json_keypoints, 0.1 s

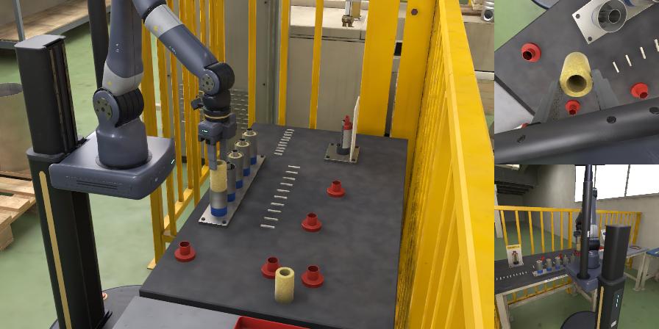R 389 -113 225, 0 -1 -100, 26 96 -1, 41. Base. Camera 813 -1412 908, -23 86 -45, 97 26 0
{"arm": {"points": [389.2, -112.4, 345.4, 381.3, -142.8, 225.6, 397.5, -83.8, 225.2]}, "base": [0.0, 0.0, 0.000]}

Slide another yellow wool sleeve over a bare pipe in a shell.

{"arm": {"points": [380.2, -58.7, 349.1, 373.5, -83.4, 229.1, 387.1, -33.9, 229.2]}, "base": [0.2, -0.2, 0.000]}
